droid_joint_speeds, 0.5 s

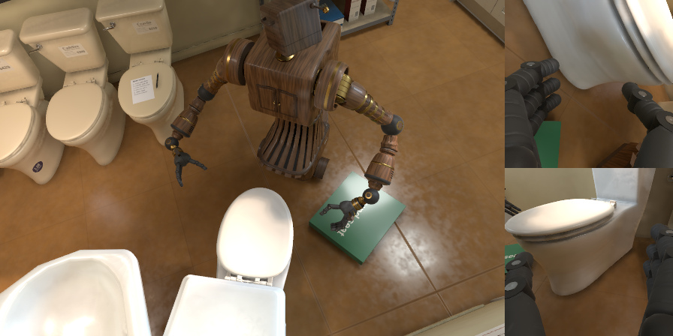R joints -4 39 72 133 -70 -19, 511 -348 491, 52 85 -7, 86 -51 3, 126, tips 0 -75 145, 23 74 147, 0 74 147, -23 74 147. L joints -25 47 91 118 -40 40, 436 376 399, 60 -61 -51, -28 -76 59, 71, tips 0 48 145, 23 -41 147, 0 -41 147, -23 -41 147. Torso joints 402. Camera 1054 462 2027, -39 -30 -87, -43 90 -12

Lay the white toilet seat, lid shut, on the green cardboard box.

[0.00, 0.00, 0.00, 0.00, 0.00, 0.00, 0.00, 0.000, 0.000, 0.000, 0.000, 0.000, 0.000, 0.000, 0.000, 0.000, 0.000, 0.000, 0.000, 0.41, -0.30, -0.29, -0.09, -0.44, 0.57, 0.51, 0.000, -0.004, -0.001, 0.000, 0.000, 0.000, 0.000, 0.000, 0.000, 0.000, 0.000, 0.000, 0.000]
